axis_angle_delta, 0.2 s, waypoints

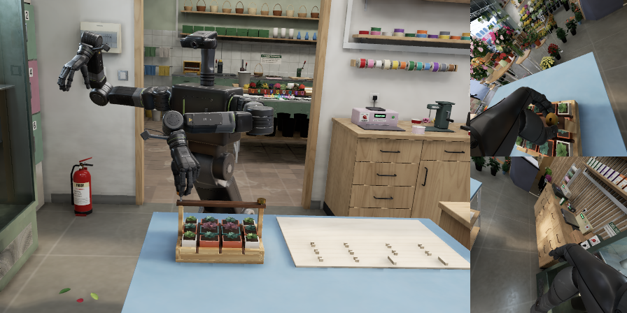R 327 -439 445, 0 0 -100, 100 0 0, 96, tips 15 -12 123, 21 106 124, 4 106 125, -13 107 122, -28 104 102. L 567 263 198, 0 0 -100, -50 -87 0, 21, tips 14 -27 125, 24 -63 125, 6 -62 125, -10 -42 57, -22 -41 52. Base. Camera 1631 989 657, -86 -44 -26, -46 88 5

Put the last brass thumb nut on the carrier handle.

right position: 0.0 0.0 0.0
left position: 0.0 0.1 -0.4; rotation: 0.73 -0.68 0.07 0.4; gripper: 0.6; thumb: 0.0 -0.8 -0.1; index: 0.0 0.4 -0.2; middle: 0.0 0.4 -0.2; ring: 0.0 0.1 0.1; little: 0.0 0.0 0.1
base: 0.0 0.0 0.0
